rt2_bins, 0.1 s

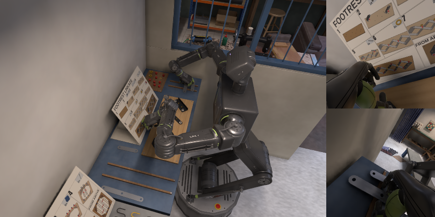R 275 -488 805, -2 -17 -98, -100 8 1, 20, tips 16 22 107, 17 71 107, 7 44 74, -9 40 66, -22 39 59. L 451 53 888, 0 0 -100, -98 -17 0, 20, tips 16 -22 107, 17 -71 108, 6 -43 74, -9 -40 66, -22 -40 59. Base. Camera 291 921 1950, 8 -70 -71, -99 -15 4

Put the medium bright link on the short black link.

0 128 128 128 128 128 128 214 129 132 128 128 124 128 128 128 128 128 128 128 128 128 128 128 128 128 128 128 128 201 128 128 128 128 128 128 128 128 128 128 128 128 128 128 128 128 128 128
